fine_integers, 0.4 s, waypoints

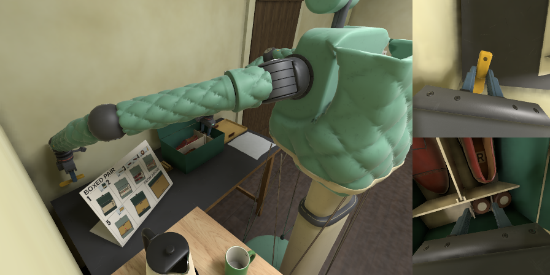R 739 117 906, 18 4 -98, 95 26 19, 49. L 645 950 928, 0 0 -100, -99 -15 0, 24. Base. Camera -415 814 1707, 72 -44 -53, -51 -86 1
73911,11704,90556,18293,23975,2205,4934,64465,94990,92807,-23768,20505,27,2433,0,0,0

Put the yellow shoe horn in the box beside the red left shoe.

73297,9595,97897,18479,24200,1857,4934,60090,88722,101986,-25734,18024,-9,1033,2,-6,-9
